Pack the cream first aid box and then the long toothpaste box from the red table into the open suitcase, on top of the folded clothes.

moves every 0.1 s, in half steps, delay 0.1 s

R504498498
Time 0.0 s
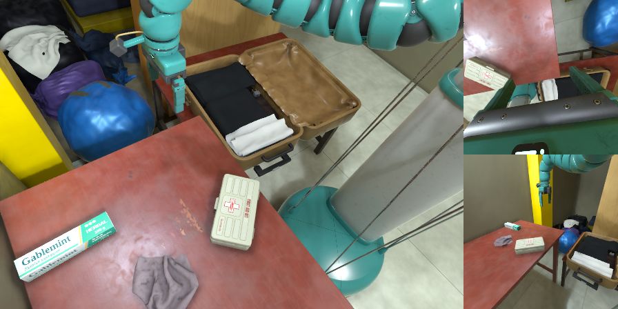C555 R474629377500600500442500581110e528567389

R510502492
R519510479500498500500
R534520462500492500500
R549532445500486500500
R560540432500476500500
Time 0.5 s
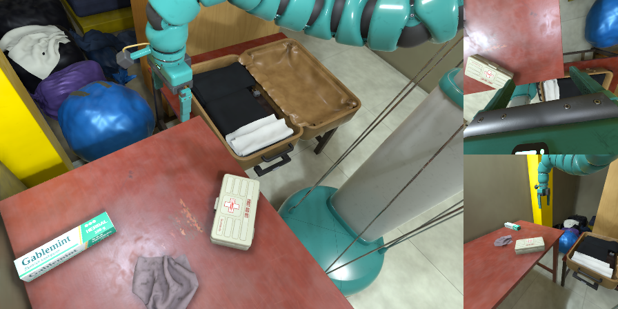C555 R480633369500600500438500578110e531572389

R564544424500470500500
R566546420498468501500
R566546420497466499500
R569548421499466498500
R568546420499466498500
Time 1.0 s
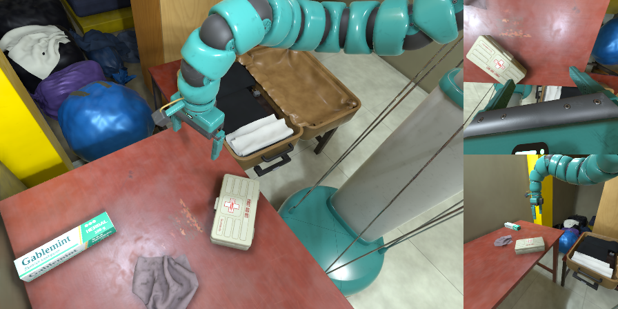C555 R495644351500600500419500559110e538581385

R568544420500466500500e528524462
R569548421500466500500e527520461
R565548423500466500500
R564548424498466501500
R560554430498470501500
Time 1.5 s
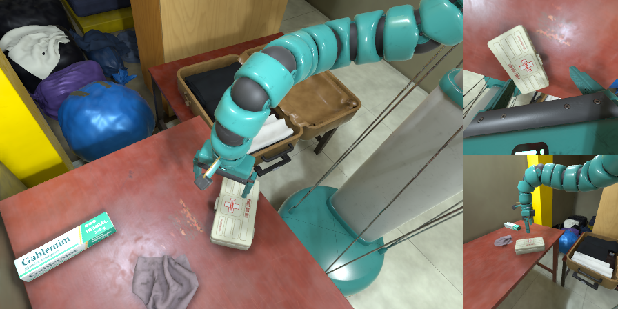C555 R512657330500600501405500532110e545589374

R553558439500476500500
R536552457500484500500
R522540476
R510524492
R503508497
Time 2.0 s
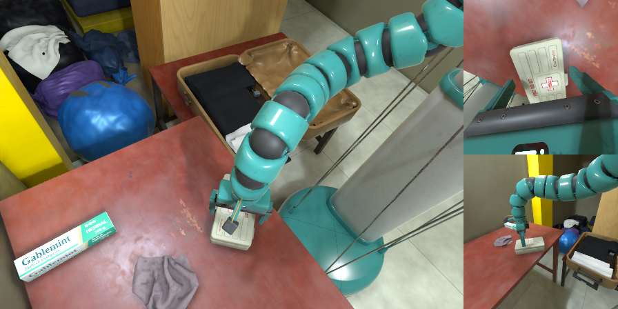C555 R522671319500600501401500517110e552598364

hold
hold
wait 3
R504498498
hold
R504496498
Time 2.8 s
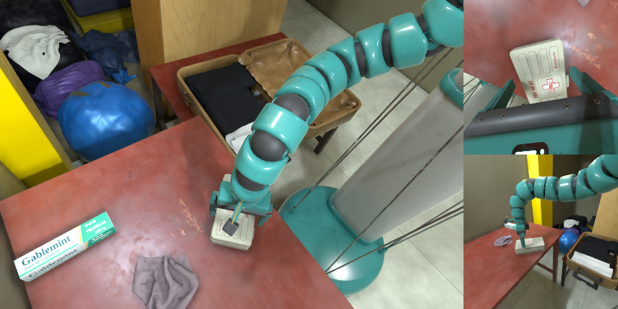C555 R522671318500600500401500517110e552599363

hold
hold
R503500501
R501506502
R500514504
R501518502
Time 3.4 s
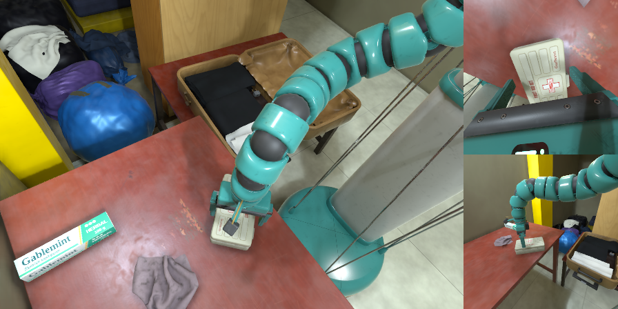C555 R522672319500600500401500517110e553599363

R503520501
R503528501500502500500
R503538501
R502538499
R501530497
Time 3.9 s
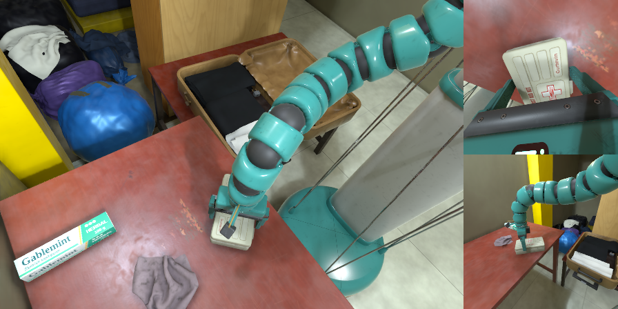C555 R522679319501600500402501518110e554602362

R501516502
hold
hold
R503500501498500501478
hold
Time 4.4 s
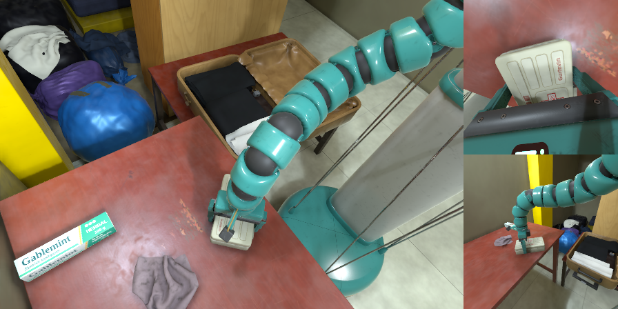C555 R522683319500600500402500518110e555604361

R502498499
hold
hold
hold
R502496499
R502484499
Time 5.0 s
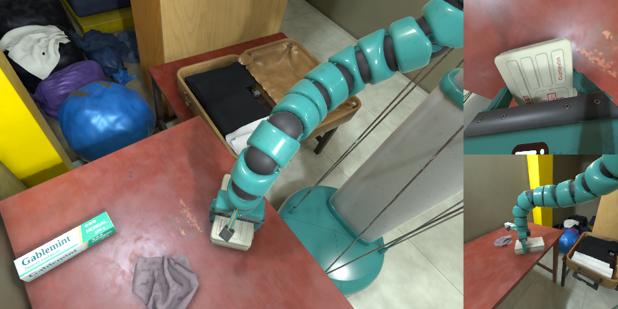C555 R521684319500600499402500518102e555604361

R502470499
R503454501
R503446501
R501452497
R502466499e489478505
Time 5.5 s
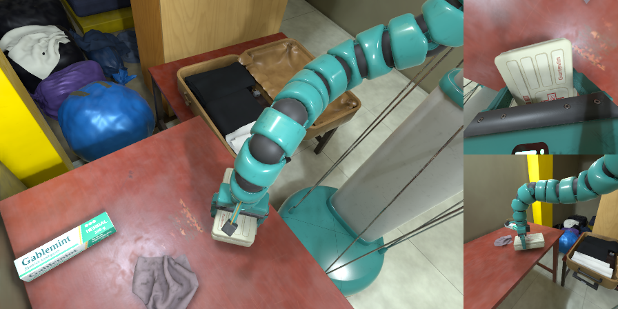C555 R522674319500600499402500518102e554601364

R502480499
R502492499
hold
hold
hold
R507496517
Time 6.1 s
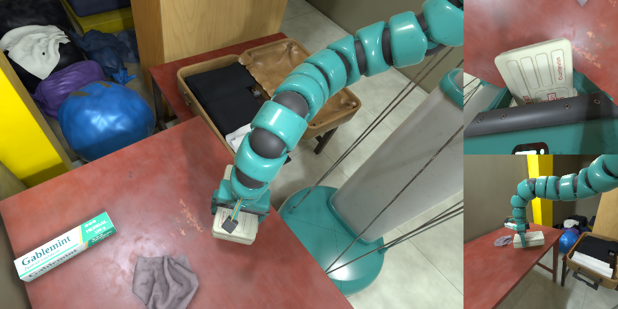C555 R522671319500600499402500518102e552598365

R512496540501502502500
R520498568502508499500
R524500590502514499500
R527500601500522500500
R530500609499528498500
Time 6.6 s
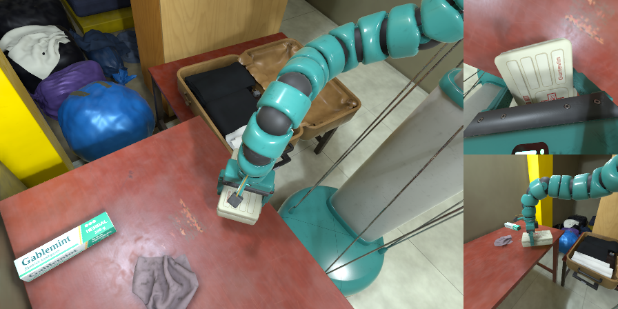C555 R525671334499600500403499525102e554598378

R532500612501530497500
R532498612501530497500e535486600
R532500614501530497500e541482598
R531498611502530499500e546480589
R529500607502530499500e555490579
